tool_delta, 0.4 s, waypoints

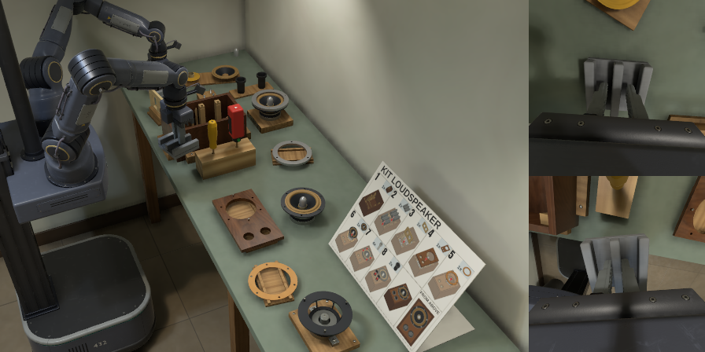R -261 1127 1558, 0 100 0, 66 0 -75, 13. L -403 1275 2125, 0 100 0, 55 0 -84, 28. Base. Camera 2109, 0 63 77, 100 0 0

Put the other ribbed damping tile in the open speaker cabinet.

R500500500500500500496 L500499500500500500492 B500500500
